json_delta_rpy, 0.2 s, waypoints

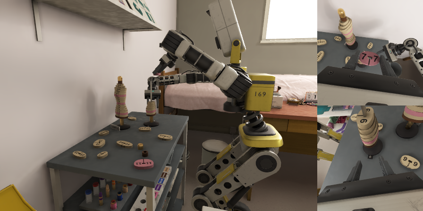R 520 -171 93, -24 66 -71, 94 34 0, 51. L 464 -82 325, 70 -9 -71, -13 -99 0, 57. Base. Camera 128 1033 391, 27 -93 -23, -96 -28 0

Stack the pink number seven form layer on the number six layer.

{"right": {"position": {"x": -0.4, "y": 0.7, "z": -0.8}, "rotation": {"roll": 0.1, "pitch": 0.0, "yaw": -0.8}}, "left": {"position": {"x": 28.5, "y": 16.7, "z": -8.0}, "rotation": {"roll": 0.1, "pitch": -0.2, "yaw": 6.9}, "grip": 0.50}}
